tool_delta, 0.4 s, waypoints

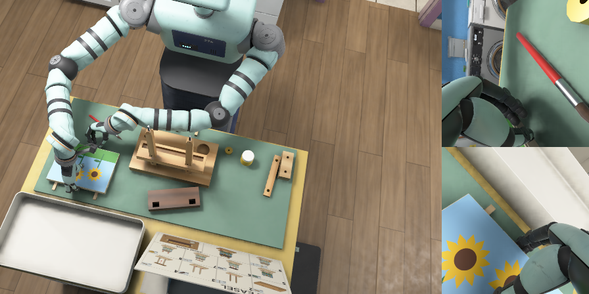R -362 1273 435, 6 96 28, -20 29 -93, 67, tips 13 2 106, 20 81 106, 5 82 106. L -321 1283 562, -25 85 -47, 89 1 -46, 12, tips 12 -27 105, 20 -51 105, 5 -52 105. Base. Camera 1312, 8 91 40, 100 -9 0

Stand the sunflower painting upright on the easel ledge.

R500497501502500500509t500494498i500504499m500503499 L500500500500500500499t500500500i500500500m500500499 B500500500
